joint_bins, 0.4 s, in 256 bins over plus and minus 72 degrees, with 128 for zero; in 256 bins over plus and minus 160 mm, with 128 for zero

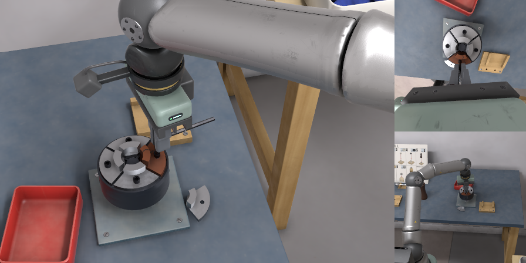R joints -8 42 -56 81 35 74 118, 560 -251 139, 0 0 -100, 21 -98 1, 4. Torso joints 470. Camera 638 256 768, -16 -62 -77, -97 24 1

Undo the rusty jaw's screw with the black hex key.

131 126 134 127 123 126 104 1 128
